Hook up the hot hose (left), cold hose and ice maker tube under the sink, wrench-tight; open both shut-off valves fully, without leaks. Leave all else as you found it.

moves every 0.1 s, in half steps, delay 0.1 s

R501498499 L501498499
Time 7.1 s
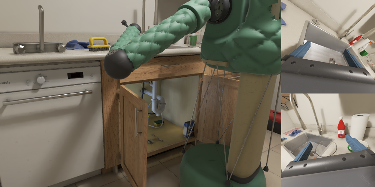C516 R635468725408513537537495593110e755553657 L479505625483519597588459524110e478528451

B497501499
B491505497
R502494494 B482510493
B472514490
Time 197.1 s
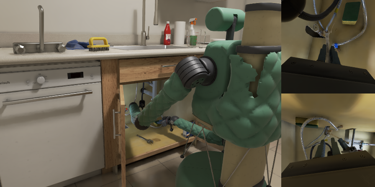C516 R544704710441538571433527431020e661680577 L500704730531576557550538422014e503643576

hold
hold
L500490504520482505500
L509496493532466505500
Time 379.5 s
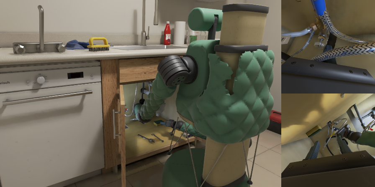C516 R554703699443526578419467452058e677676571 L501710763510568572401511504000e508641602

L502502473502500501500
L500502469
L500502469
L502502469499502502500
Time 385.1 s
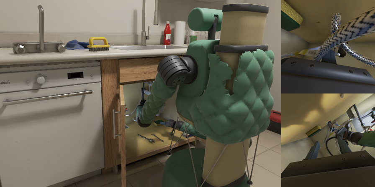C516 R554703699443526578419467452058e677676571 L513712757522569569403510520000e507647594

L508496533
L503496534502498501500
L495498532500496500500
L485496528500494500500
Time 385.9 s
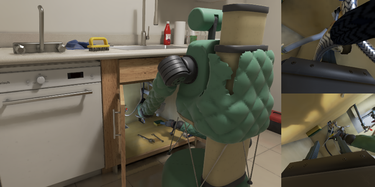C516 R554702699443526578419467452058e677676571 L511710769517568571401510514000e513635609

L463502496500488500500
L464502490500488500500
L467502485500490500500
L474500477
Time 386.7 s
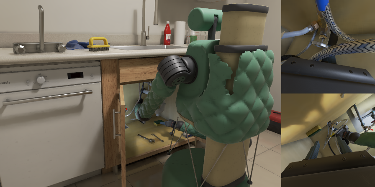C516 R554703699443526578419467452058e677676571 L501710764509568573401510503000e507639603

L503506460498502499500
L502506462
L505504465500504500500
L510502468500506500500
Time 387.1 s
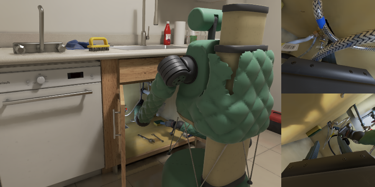C516 R554703699443526578419467452058e677676571 L501710757510568572401510504000e505646595

L518502471500508500500
L528502477500512500500
L537502485501514498500
L540502492499516497500
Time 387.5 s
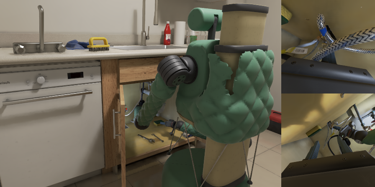C516 R554702699443526578419467451058e677676571 L503710752513568572401509509000e503650590

L542500497498516499500
L535500507500514500500
L528498515500510500500
L522496522
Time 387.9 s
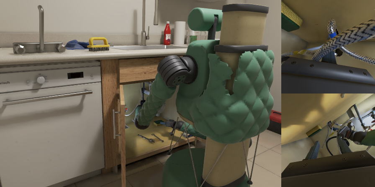C516 R554703699443526578419467452058e677676571 L511711753520569570402510519000e503649590

L517494529503504499500
L517494538503502499500
L515494542
L511492539
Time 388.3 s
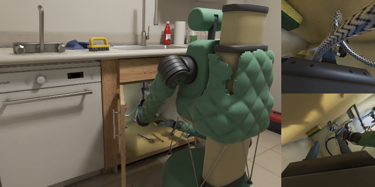C516 R554703699443526578419467452058e677676571 L513711757522569569403510521000e505646595

L507496530
L500498531502496501500
L496498530
L492496521500496500500
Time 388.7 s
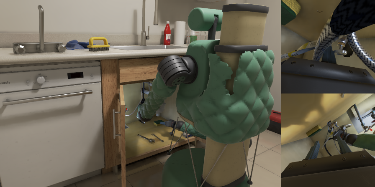C516 R554703699443526578419467452058e677676571 L516711764521568570402510519000e509640603

L491496511
L491496506502500501500
hold
hold
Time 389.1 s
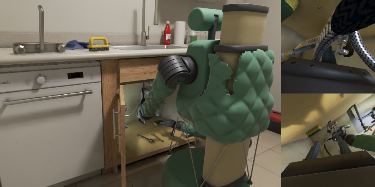C516 R554703699443526578419467452058e677676571 L515711765520569570402510518000e511638606

hold
hold
hold
L490494508
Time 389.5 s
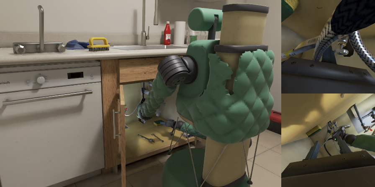C516 R554703699443526578419467452058e677676571 L515711765520569570402510518000e511638606

L487494511502500501500
L487494511
hold
L489498503
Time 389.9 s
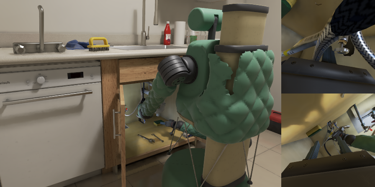C516 R554703699443526578419467452058e677676571 L515711767520569570402510517000e511637608

hold
hold
hold
hold
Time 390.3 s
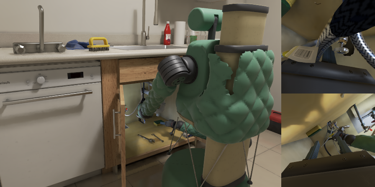C516 R554703699443526578419467452058e677676571 L515711767520569570402510518000e511636608

hold
L486498503502498501500
L484498504
L484498504502498501500
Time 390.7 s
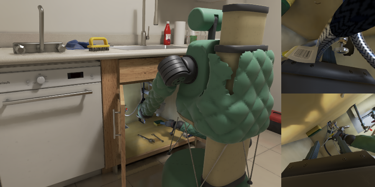C516 R554702699443526578419467452058e677676571 L515711767519569570402510517000e511636608

hold
hold
hold
L494504494
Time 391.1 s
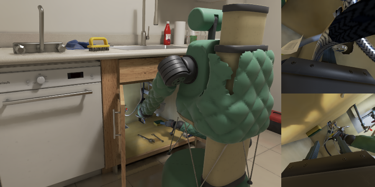C516 R554703699443526578419467452058e677676571 L513710768519568571402510517000e511635609

hold
L496502495
L501498503
L505490510
L505470510
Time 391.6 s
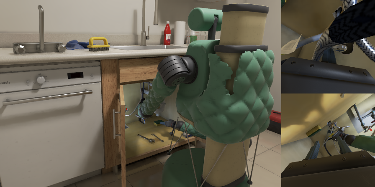C516 R554703699443526578419467452058e677676571 L513710768519568571402510517000e511635610

L502452504500498500500
L490460482501492505500
L479476462503486514500
L466482437505482522500
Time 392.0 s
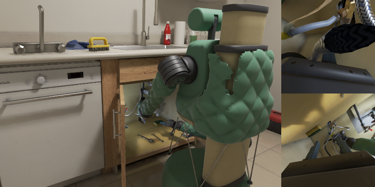C516 R554703699443526578419467452058e677676571 L513704769516569571401509514000e510636607

L460480422505480526500
L458480414508486528500
L462476412511494528500
L464478413513498524500
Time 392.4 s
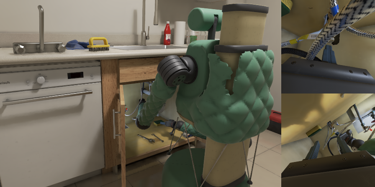C516 R554702699443526578419467452058e677676571 L506701754496567574400491503000e505651588

L468478413514500523500
L471478408514498520500
L478476409514494515500e493542400
L482474410515488509500e509542400
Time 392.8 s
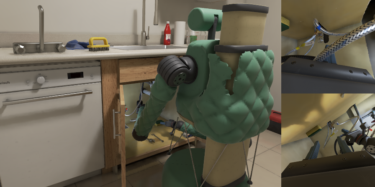C516 R554702699443526578419467452058e677676571 L500697736485559579403475501000e500662567

L486474407516486505500e526544399
L489474409515484502500e539542404
L489474407515482502510
L486472407511482502500
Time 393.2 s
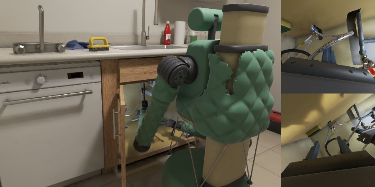C516 R554703699443526578419467452058e677676571 L497692717475550583405471489000e504671546

L483472408506482501526
L481472407504482500500
L480470409502482501515
L479470410499484502500
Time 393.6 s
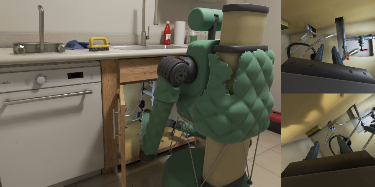C516 R554702699443526578419467451058e677676571 L494686698465545582407471476026e512676528

L481472411499484502509
L483476427499486502500e518506448
L487482448499490502500
L491488469499494502500
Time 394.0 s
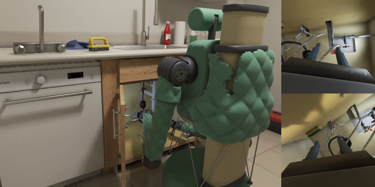C516 R554702699443526578419467452058e677676571 L491681680456545578411470467051e517678514

L498494485500496500500
hold
hold
L498498499
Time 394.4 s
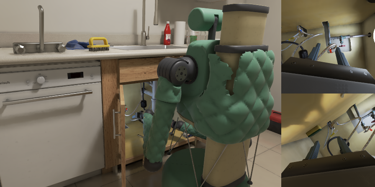C516 R554703699443526578419467452058e677676571 L490679676453545576412469464051e518679511

hold
hold
hold
hold
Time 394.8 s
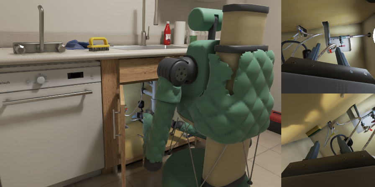C516 R554703699443526578419467452058e677676571 L489679676453545576412469464051e518679511

hold
hold
hold
hold
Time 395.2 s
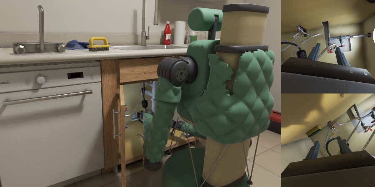C516 R554703699443526578419467452058e677676571 L489679676453545576412469464051e518679511

hold
hold
hold
hold
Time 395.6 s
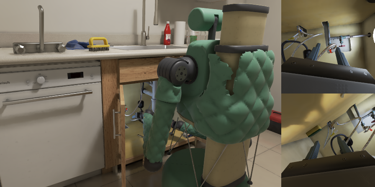C516 R554703699443526578419467452058e677676571 L489679676453545576412469464051e518679511

hold
hold
hold
hold
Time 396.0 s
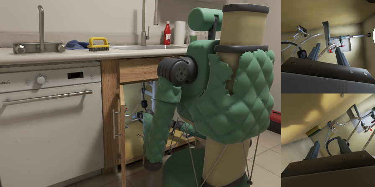C516 R554703699443526578419467452058e677676571 L489679676453545576412469464051e518679511

B498500500
B494500500
B487500500
B479500500
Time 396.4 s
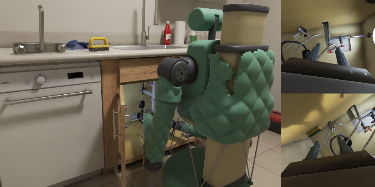C516 R555703698443526578419467452058e678676570 L490680675453545576412469464051e519679510

B471500500
B464500500
B458500500
L500498500 B452500500
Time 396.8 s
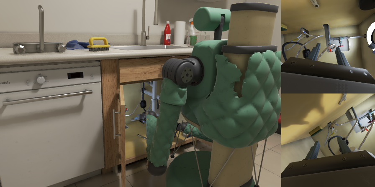C516 R561702688443526578419467452058e684676560 L496679666453545576412469464051e525679501

B446500500
B441500500
B437500500
B434500500
